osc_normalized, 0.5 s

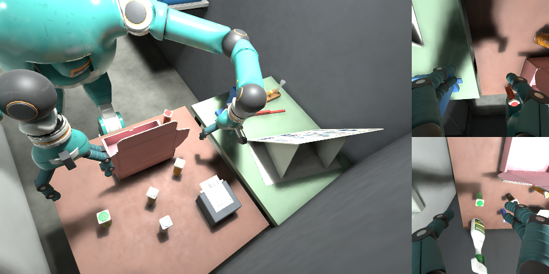R 547 -26 203, 20 7 -98, -20 98 3, 91, tips 0 -57 146, 12 51 147, -12 51 147. L 491 383 109, -21 1 -98, -5 -100 0, 91, tips 0 57 146, 12 -51 147, -12 -51 147. Base. Camera 787 25 727, -39 41 -82, 44 87 23

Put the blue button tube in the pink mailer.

[0.407, 0.506, -0.183, 0.072, -0.253, 0.222, -0.04, 0.000, 0.083, 0.002, 0.000, -0.040, 0.001, 0.000, -0.040, 0.001, 0.326, -0.446, 0.181, 0.009, 0.209, -0.053, -0.21, 0.000, -0.015, 0.000, 0.000, 0.019, 0.000, 0.000, 0.019, 0.000, 0.000, 0.000, 0.000]
